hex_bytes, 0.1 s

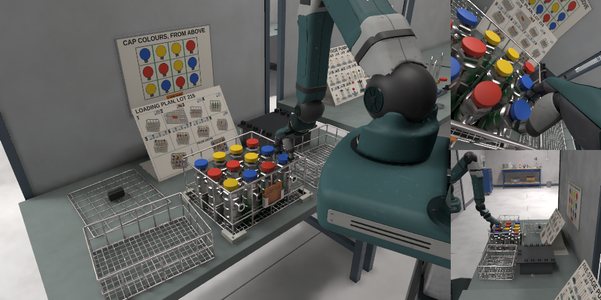R 168 542 957, 6 100 2, -36 0 93, 37, tips 15 20 124, 24 73 125, 7 71 125. Base. Camera 1443, -3 46 89, 100 6 0

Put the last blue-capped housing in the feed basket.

80180080E800800800C047F979281980784080D80082D80D800800800
